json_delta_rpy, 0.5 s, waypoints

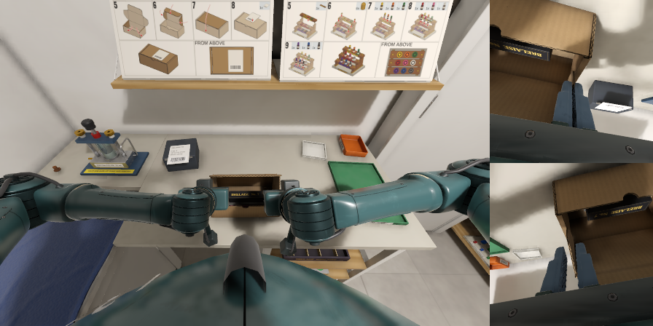R 387 -96 140, 68 1 -73, -4 100 -2, 14. L 417 95 109, 70 1 -72, -1 100 0, 2. Base. Head 0 46. Camera 110 0 545, 70 0 -72, 0 -100 0

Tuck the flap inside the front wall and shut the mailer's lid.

{"right": {"position": {"x": -19.5, "y": 24.3, "z": 41.6}, "rotation": {"roll": -8.8, "pitch": 9.5, "yaw": 13.5}}, "left": {"position": {"x": 0.1, "y": 0.2, "z": -0.8}, "rotation": {"roll": -0.1, "pitch": 0.3, "yaw": 0.0}, "grip": 0.00}, "head": {"pan": -0.1, "tilt": 0.0}}
